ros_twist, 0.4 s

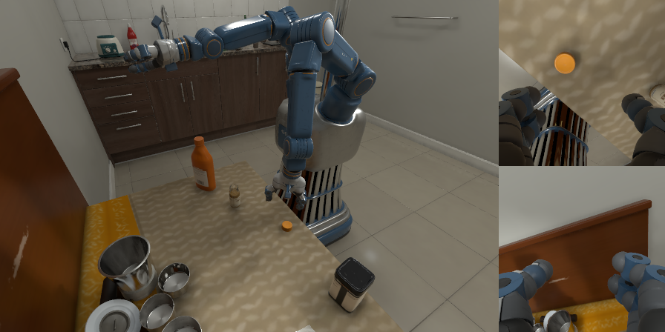R 769 61 570, 99 4 -11, 0 -93 -36, 61, tips 0 -43 116, 15 41 117, -15 41 117. L 421 320 121, 7 -8 -99, 80 -59 10, 85, tips 0 54 116, 15 -53 118, -15 -53 118. Camera 802 794 681, -37 -73 -57, -89 46 -1

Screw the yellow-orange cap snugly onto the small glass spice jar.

right_twist: {linear: {x: 0.005, y: 0.150, z: 0.131}, angular: {x: -0.17, y: -0.92, z: 0.33}}
right_gripper: {position: 0.062}
right_thumb: {thumb_x: 0.000, thumb_y: 0.000, thumb_z: 0.000}
right_index: {index_x: 0.000, index_y: 0.000, index_z: 0.000}
right_middle: {middle_x: 0.000, middle_y: 0.000, middle_z: 0.000}
left_twist: {linear: {x: -0.018, y: 0.040, z: -0.034}, angular: {x: 0.12, y: 0.14, z: 0.31}}
left_gripper: {position: 0.085}
left_thumb: {thumb_x: 0.000, thumb_y: 0.000, thumb_z: 0.000}
left_index: {index_x: 0.000, index_y: 0.000, index_z: 0.000}
left_middle: {middle_x: 0.000, middle_y: 0.000, middle_z: 0.000}
